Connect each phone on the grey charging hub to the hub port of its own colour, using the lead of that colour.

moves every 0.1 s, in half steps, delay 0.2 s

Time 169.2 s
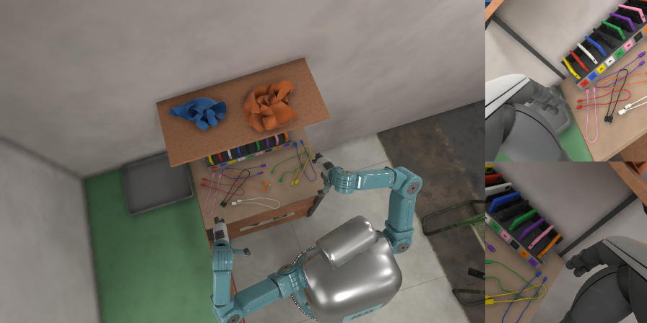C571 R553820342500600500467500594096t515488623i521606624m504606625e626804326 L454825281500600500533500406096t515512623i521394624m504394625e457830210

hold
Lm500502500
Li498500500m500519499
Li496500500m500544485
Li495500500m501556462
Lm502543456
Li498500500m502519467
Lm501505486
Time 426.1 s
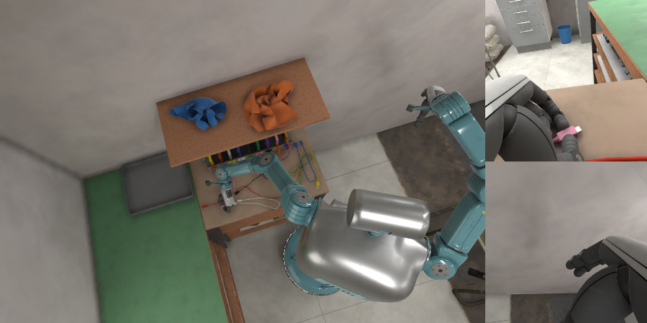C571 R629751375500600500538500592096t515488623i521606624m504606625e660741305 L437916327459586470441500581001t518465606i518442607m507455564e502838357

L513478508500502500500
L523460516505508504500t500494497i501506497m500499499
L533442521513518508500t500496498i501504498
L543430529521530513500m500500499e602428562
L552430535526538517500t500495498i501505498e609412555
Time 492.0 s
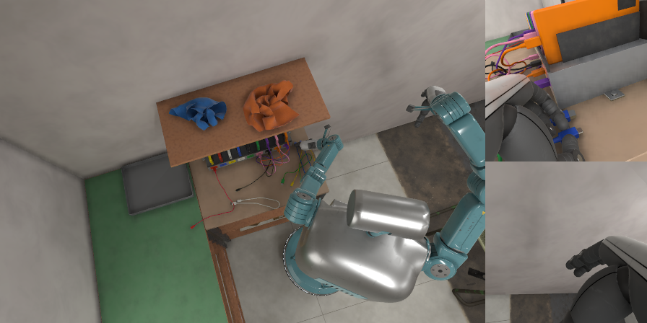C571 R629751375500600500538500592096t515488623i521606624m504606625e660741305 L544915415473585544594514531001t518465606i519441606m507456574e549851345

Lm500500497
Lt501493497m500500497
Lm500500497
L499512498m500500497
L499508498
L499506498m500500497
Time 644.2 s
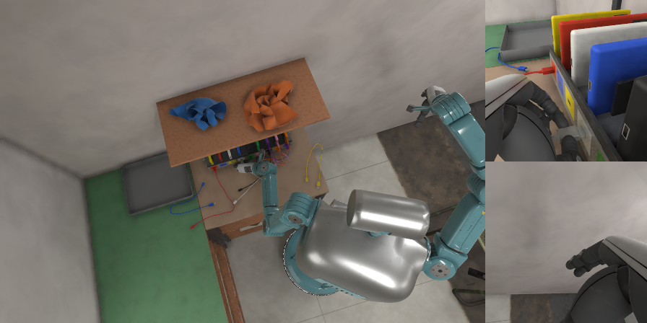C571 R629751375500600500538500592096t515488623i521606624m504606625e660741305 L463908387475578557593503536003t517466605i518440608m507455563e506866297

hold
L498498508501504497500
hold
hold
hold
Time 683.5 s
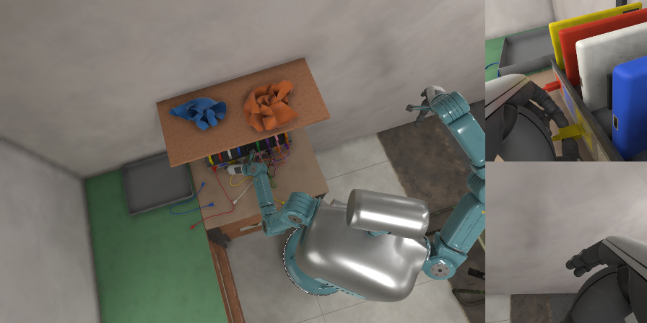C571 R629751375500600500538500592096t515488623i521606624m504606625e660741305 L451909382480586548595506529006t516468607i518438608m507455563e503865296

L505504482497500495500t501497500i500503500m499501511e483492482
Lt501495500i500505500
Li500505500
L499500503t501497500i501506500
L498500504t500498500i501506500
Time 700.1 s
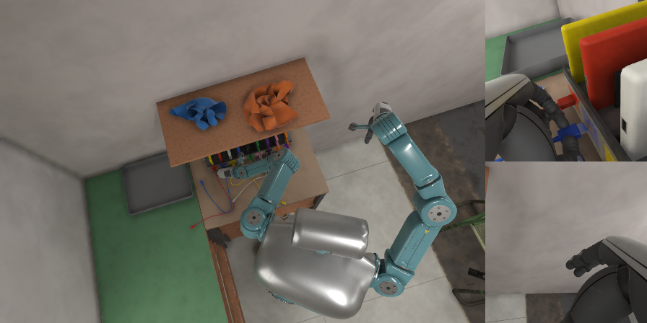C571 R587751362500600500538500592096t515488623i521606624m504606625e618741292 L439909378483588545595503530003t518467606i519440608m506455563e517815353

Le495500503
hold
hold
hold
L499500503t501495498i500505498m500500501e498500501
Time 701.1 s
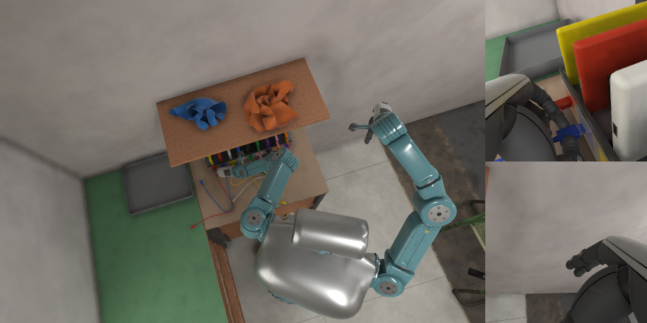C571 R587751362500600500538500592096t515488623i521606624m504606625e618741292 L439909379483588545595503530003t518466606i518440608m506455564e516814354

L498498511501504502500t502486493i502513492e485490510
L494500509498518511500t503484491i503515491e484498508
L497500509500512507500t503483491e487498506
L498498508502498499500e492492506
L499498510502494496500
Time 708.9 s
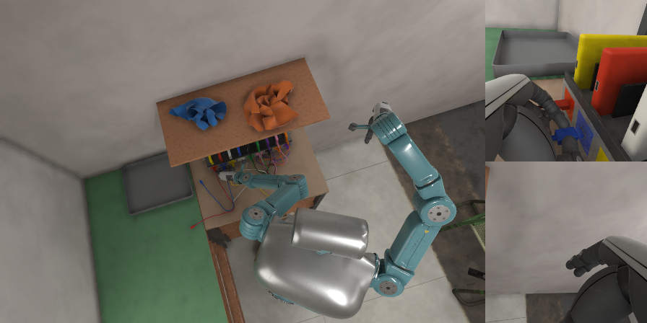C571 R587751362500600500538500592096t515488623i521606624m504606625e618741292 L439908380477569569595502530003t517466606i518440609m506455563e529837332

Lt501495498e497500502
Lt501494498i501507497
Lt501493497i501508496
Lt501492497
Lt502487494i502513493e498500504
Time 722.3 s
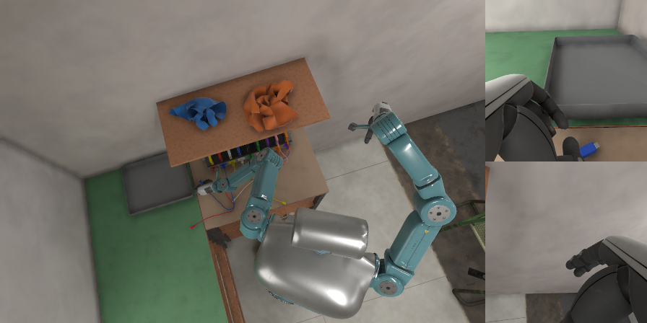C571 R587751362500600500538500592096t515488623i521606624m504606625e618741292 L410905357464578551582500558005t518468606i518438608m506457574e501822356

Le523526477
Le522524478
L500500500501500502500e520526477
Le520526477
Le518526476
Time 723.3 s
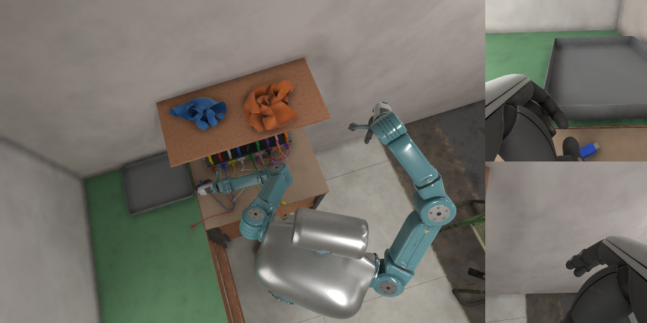C571 R587751362500600500538500592096t515488623i521606624m504606625e618741292 L410905357464578551582500558005t518468606i518438608m506457574e512837344

Le513542451
Le510548443
Le504550437
Le501536451
hold
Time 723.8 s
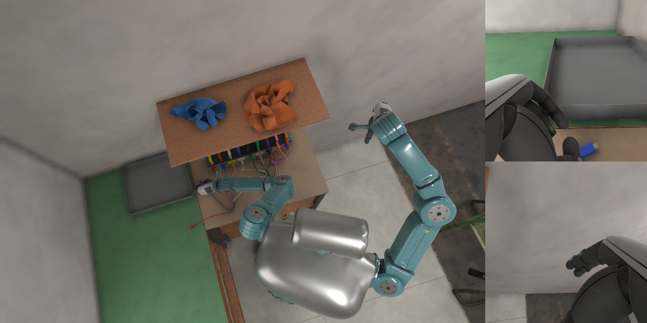C571 R587751362500600500538500592096t515488623i521606624m504606625e618741292 L410905357464578551582500558005t518468606i518438608m506457574e516849329

hold
hold
hold
hold
Le498508487
Le495518472
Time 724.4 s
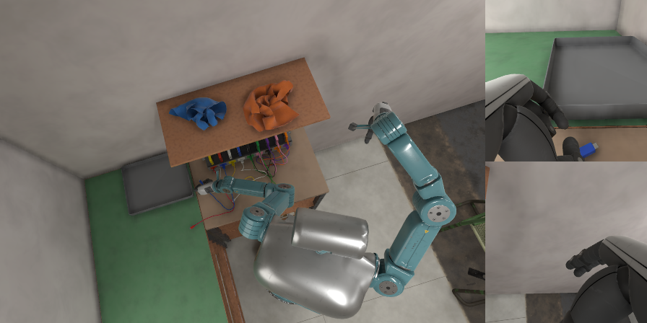C571 R587751362500600500538500592096t515488623i521606624m504606625e618741292 L410905357464578551582500558005t518468606i518438608m506457574e515851326

L500500500e494526463
Le494522466
hold
hold
hold
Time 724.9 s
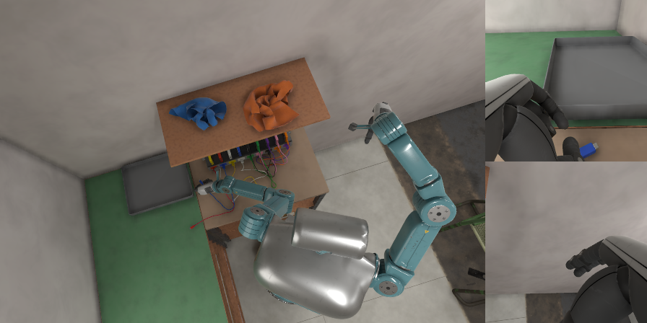C571 R587751362500600500538500592096t515488623i521606624m504606625e618741292 L410905357463578551581500558005t518468606i518438608m506457574e514856319

L498508504495496496500e497488528
L496516508489490491500e490472557
L494524513485488488500e482460574
L493528514482486488500e472458574
L493526514486490490500e474470554
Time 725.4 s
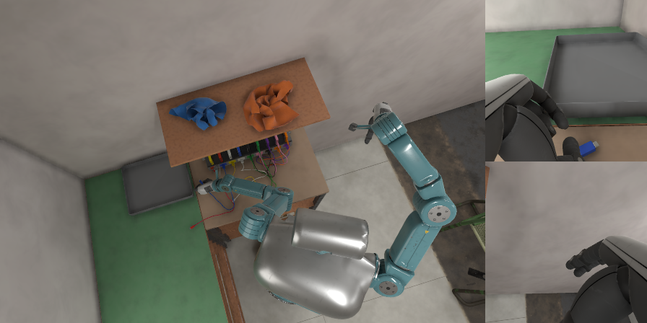C571 R587751362500600500538500592096t515488623i521606624m504606625e618741292 L410907358465582546579500562005t518468606i518438608m506457574e512851329

L493522512e478484532
L492522510e481494518
L492520510e482496512
L493518507e483496511
L494514506t500497500i500502500e486494512
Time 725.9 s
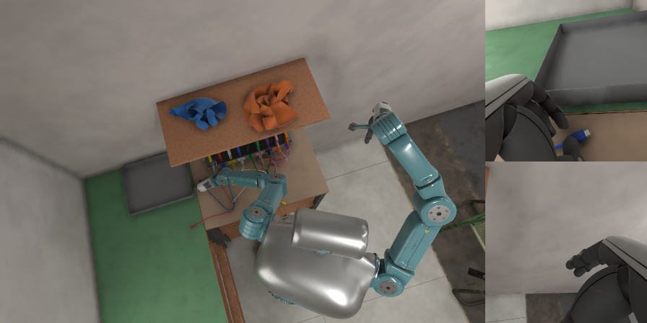C571 R587751362500600500538500592096t515488623i521606624m504606625e618741292 L408913361467587538575500566005t518468606i518438608m506457574e507847337

L497510502t500495500i500505500e491494511
L498504501e495492511
L500506500t499499500i500505500e497492509
Lt500500499i501502499m500500499e497492509
Lt500496497i501505497m500500497
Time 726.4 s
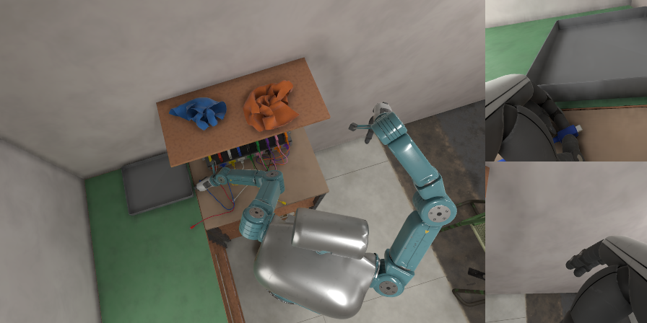C571 R587751362500600500538500592096t515488623i521606624m504606625e618741292 L407916362467586538575500566001t518465606i518441608m506457574e504845340

Lt500493496i501506496
Lt500493497m500500497
Lt500492497i501507497m500500497
Lm500500497
Lm500500497e503514486
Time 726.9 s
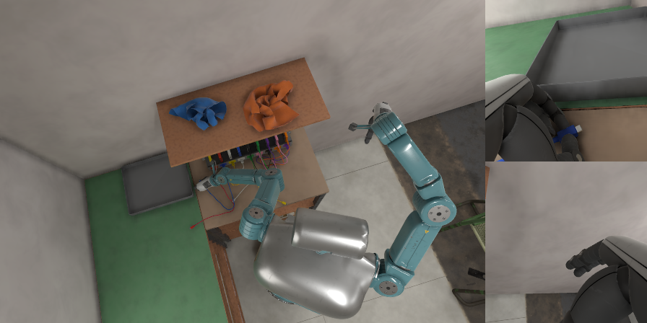C571 R587751362500600500538500592096t515488623i521606624m504606625e618741292 L407916362467586538575501566001t518465605i518442607m507457572e504844341

Le504534463
Li502508496m500500497e503550443
Le497554435
Lm500500497e490552435
L501504502e483548435
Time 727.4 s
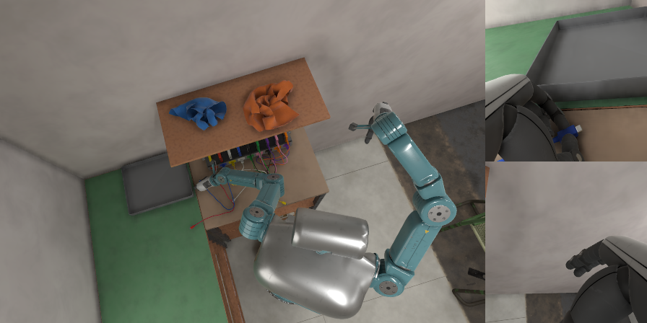C571 R587751362500600500538500592096t515488623i521606624m504606625e618741292 L407916362466586537575501566000t518465606i518442607m507457567e504849335

Le474544433
Lm500499498e470540434
Le464536435
Le457532435
Le450526437
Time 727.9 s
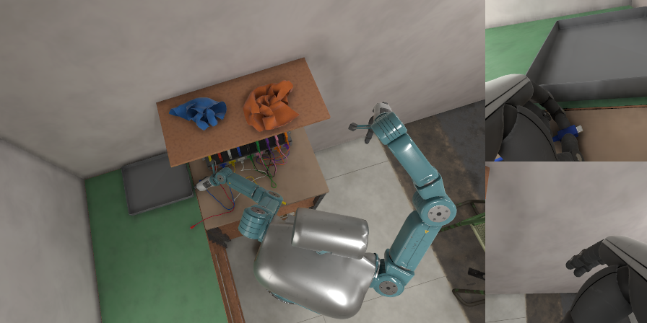C571 R587751362500600500538500592096t515488623i521606624m504606625e618741292 L406916362466587537575501566000t518465606i520442608m507456564e500861319

L503504501502502499500e445522440
Le448516451
hold
hold
L503504501499500498500
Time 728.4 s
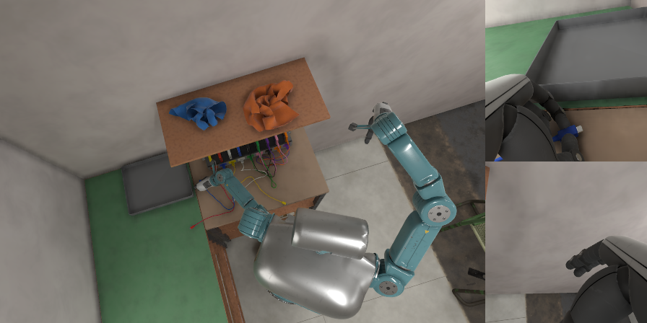C571 R587751362500600500538500592096t515488623i521606624m504606625e618741292 L406916362466586538575501566001t518465606i520442608m507456563e487867304

hold
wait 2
L503502501
L503500501
L504496499e498502494
L507490496t501495498i500506497m500499500e496504486
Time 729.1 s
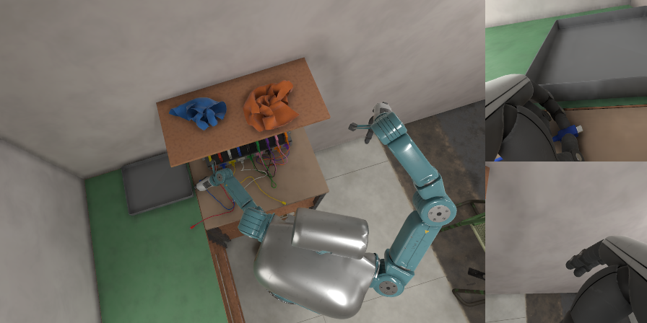C571 R587751362500600500538500592096t515488623i521606624m504606625e618741292 L406916362467587537575500566001t518465606i520442608m507456563e486868303

L507484493t501498499i500504498e497504481
L507484493e498502482
L506486494e496502483
L504492495t500497499i500503498
hold
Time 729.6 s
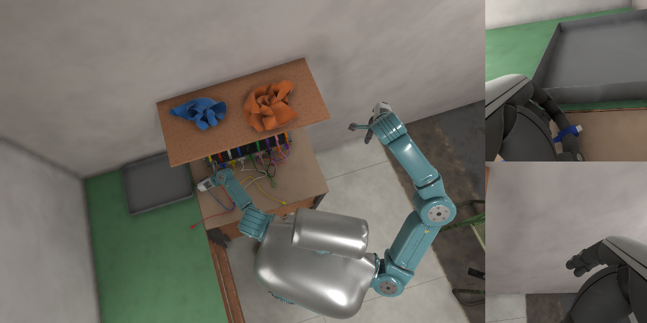C571 R587751362500600500538500592096t515488623i521606624m504606625e618741292 L408913360467587537575500566001t519465606i519442608m507455563e485868299

hold
hold
hold
L504488495507508493500e490502475
L509474492513516484500e475504449
L512458485518526473500e457502425
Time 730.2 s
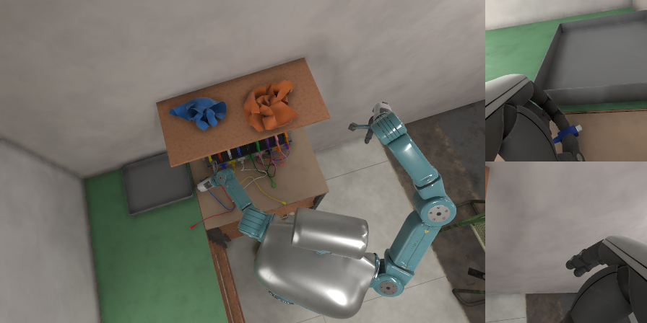C571 R587751362500600500538500592096t515488623i521606624m504606625e618741292 L408913360467587537575500566001t518465606i518442607m507455563e485868299

L519446485521532467500e454498425
L526440485524534460500t501496498i501504498
L533440488525532454500t501495498i501505498
L540442492525526447500t500494497i501506497
L548444497524520443500t500493497i501507496
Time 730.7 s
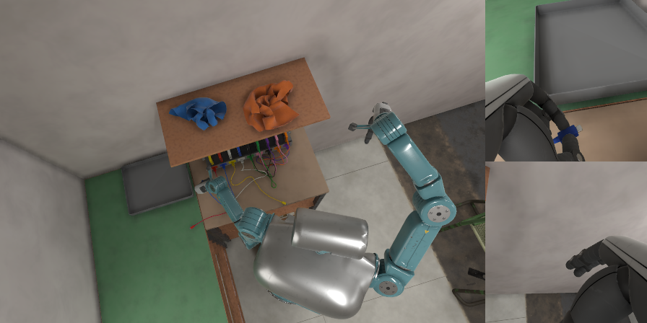C571 R587751362500600500538500592096t515488623i521606624m504606625e618741292 L414902357498583555584471546001t519465606i518442607m507455563e477868283

L555446499522516439500t500492497e477498508
L559450501520514441500e466494496
L563464511518512444500i502508496e467492486
L568480519514508449500e477494484
L575496529513504455500e487494480
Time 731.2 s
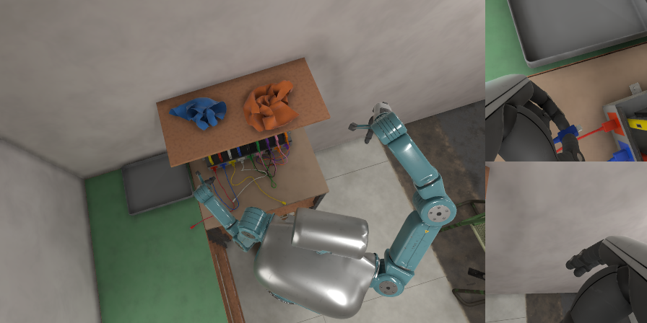C571 R587751362500600500538500592096t515488623i521606624m504606625e618741292 L429886357545558567564426521001t519465606i518442607m507455563e470867281

L579504536513502458500e492494477
L581508537511500459500e492494477
L579510539510500462500e488494479
L571514544509502467500e483494492
L561522551507506471500e476494507
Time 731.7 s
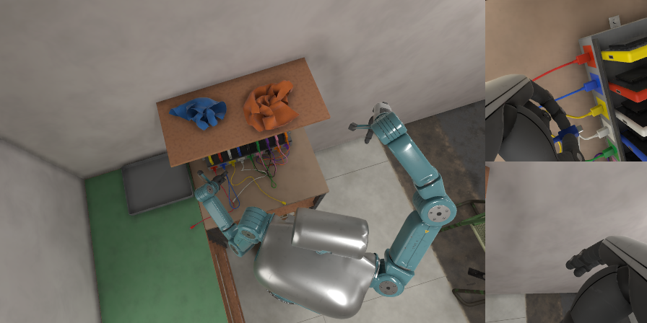C571 R587751362500600500538500592096t515488623i521606624m504606625e618741292 L449883365565527571530405509001t518465606i520442608m507455563e467866275

L548530557504508481500e465494523
L536536560501510487500e454490536
L527534559502512492500e458490545
L518528553501510494500e476494550
L508518538501506497500
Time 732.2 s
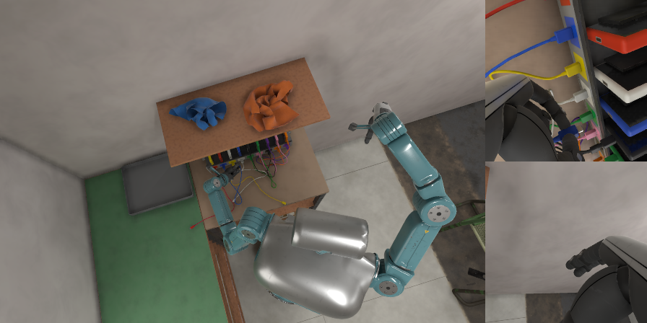C571 R587751362500600500538500592096t515488623i521606624m504606625e618741292 L464889378573508567509400503001t518465606i520442608m507455563e459864278

L501508523t501493497i500507496
L499502510t501496498i500505497
Lt501497499i500504498
hold
hold
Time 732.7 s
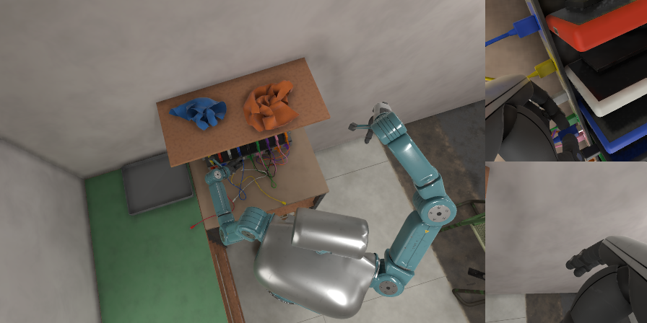C571 R587751362500600500538500592096t515488623i521606624m504606625e618741292 L467893387577505564506400502001t519465606i518442608m507455563e456863287

L497500502
L494498502502500499500
L492496503503500501500
L494496502
hold
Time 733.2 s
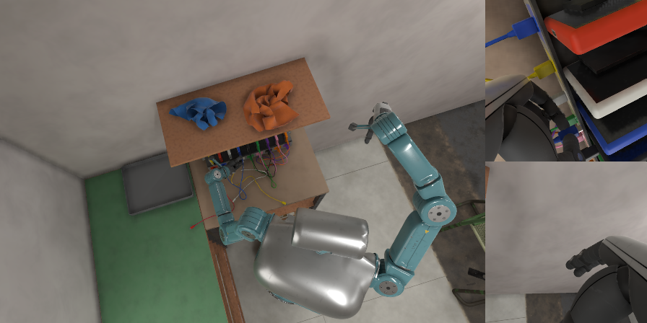C571 R587751362500600500538500592096t515488623i521606624m504606625e618741292 L466892387577505564506400501001t519465606i519442608m507455563e455863287

L498498501
hold
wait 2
L501500502500498500500
L499500503
L499500506
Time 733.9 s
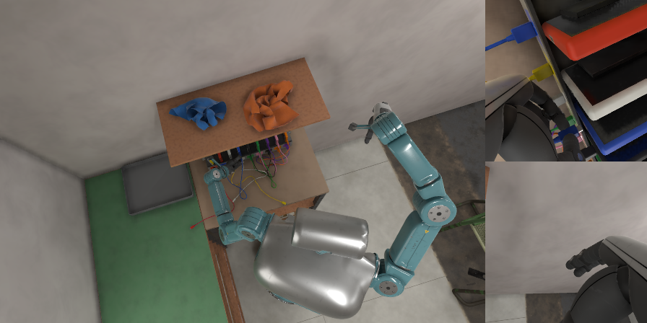C571 R587751362500600500538500592096t515488623i521606624m504606625e618741292 L466892387577505564506400500001t519465606i519442608m507455563e455863287

hold
L499500506
hold
L499500503
Lt500495498
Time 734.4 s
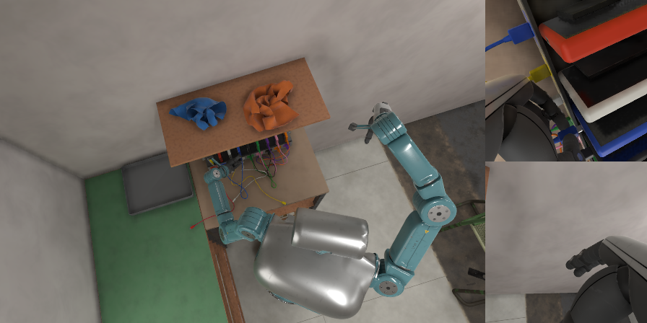C571 R587751362500600500538500592096t515488623i521606624m504606625e618741292 L465892388576505564506400501001t519465606i519442608m507455563e455863288

Lt500496498
Lt500495498i501505498
Lt500494497i501506497
L499500503t501490495i502510495m500501501
L499500506t502485491i503514491
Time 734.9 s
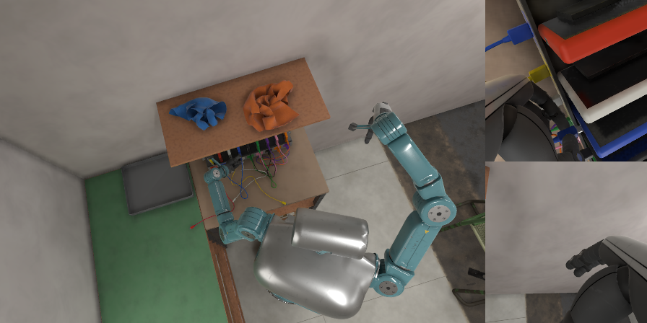C571 R587751362500600500538500592096t515488623i521606624m504606625e618741292 L465892388576505565506400501001t518465606i519442608m507455563e455863288

L500498507499498498500t502485492
L499498510496494498500t502484491i503516490m500500499
L499498510495494496500t502483490m500499499
L499498510492496491500
L497498509498498497500
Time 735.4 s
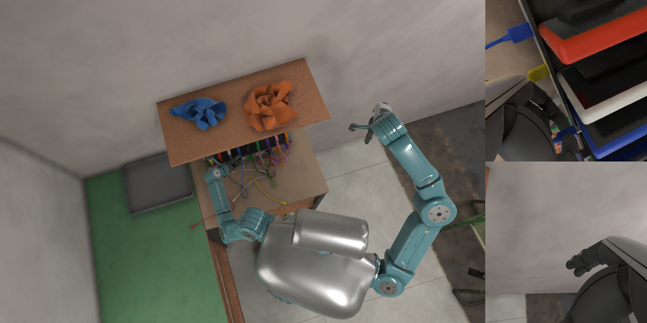C571 R587751362500600500538500592096t515488623i521606624m504606625e618741292 L465892389575505566505400503001t518465606i518442608m507456563e455863289

L497500509511500512500
L498500508513500515500
L497498507504500502500
L497498507496500493500
hold
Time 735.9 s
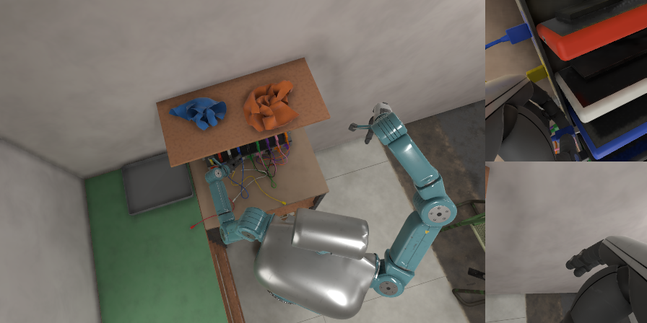C571 R587751362500600500538500592096t515488623i521606624m504606625e618741292 L465892390574506567507400501000t516463605i519442608m507455563e456863288

hold
hold
L498496508504496495500
L498494511502494492500
L498492511489496498500
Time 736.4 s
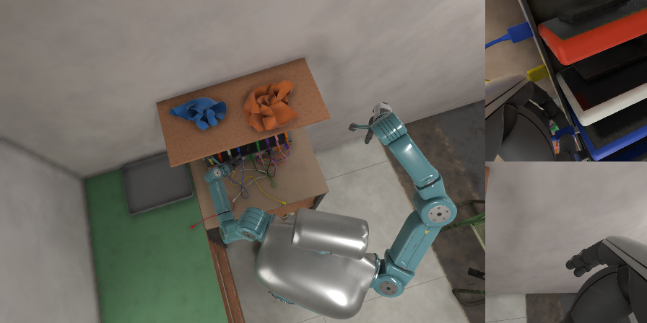C571 R587751362500600500538500592096t515488623i521606624m504606625e618741292 L465892390574505567505400503000t516463605i519442608m507455563e456863289

L496492512477498506500t505485492i503517489
L495494511488500503500
L497498509506500498500
hold
hold
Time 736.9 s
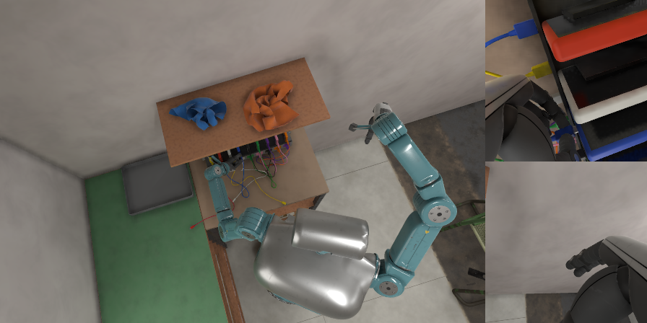C571 R587751362500600500538500592096t515488623i521606624m504606625e618741292 L465891390572510568503401511000t516463605i519442608m507455563e454863291

hold
L495498511505502497500
L494498509504504492500
L495496511499504488500
L495496511495502489500
